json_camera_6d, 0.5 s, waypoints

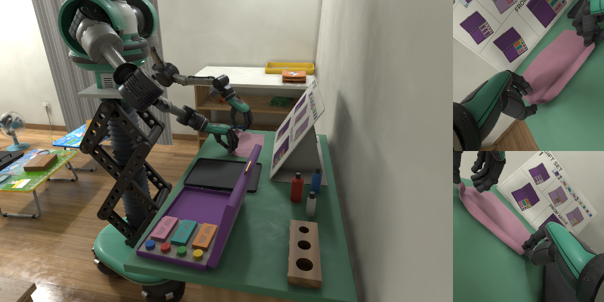R 14 -12 1227, 38 86 34, 92 -36 -13, 0, tips 11 44 122, 23 48 125, 4 59 124, -13 47 122, -28 49 110. L 62 -110 1391, 1 89 45, -88 -20 43, 30, tips 15 -24 124, 21 -70 125, 4 -70 125, -12 -69 122, -28 -72 109. Base. Camera 1358, -2 -90 -45
{"right": {"position": [0.014, -0.012, 1.227], "rotation": [-0.006, -0.362, 0.932, 0.923, -0.360, -0.135], "gripper": 0.000, "thumb": [0.011, 0.044, 0.122], "index": [0.023, 0.048, 0.125], "middle": [0.004, 0.059, 0.124], "ring": [-0.013, 0.047, 0.122], "little": [-0.028, 0.049, 0.110]}, "left": {"position": [0.062, -0.110, 1.391], "rotation": [-0.478, 0.402, -0.781, -0.878, -0.204, 0.432], "gripper": 0.030, "thumb": [0.015, -0.024, 0.124], "index": [0.021, -0.070, 0.125], "middle": [0.004, -0.070, 0.125], "ring": [-0.012, -0.069, 0.122], "little": [-0.028, -0.072, 0.109]}, "base": [0.000, 0.000, 0.000]}

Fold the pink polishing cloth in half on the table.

{"right": {"position": [0.014, -0.011, 1.226], "rotation": [-0.005, -0.362, 0.932, 0.923, -0.361, -0.134], "gripper": 0.000, "thumb": [0.018, 0.063, 0.112], "index": [0.018, 0.031, 0.117], "middle": [0.005, 0.055, 0.123], "ring": [-0.013, 0.048, 0.122], "little": [-0.028, 0.050, 0.110]}, "left": {"position": [0.060, -0.121, 1.383], "rotation": [-0.477, 0.404, -0.780, -0.879, -0.202, 0.433], "gripper": 0.034, "thumb": [0.015, -0.022, 0.124], "index": [0.021, -0.072, 0.125], "middle": [0.004, -0.072, 0.125], "ring": [-0.012, -0.071, 0.122], "little": [-0.028, -0.074, 0.109]}, "base": [0.000, 0.000, 0.000]}
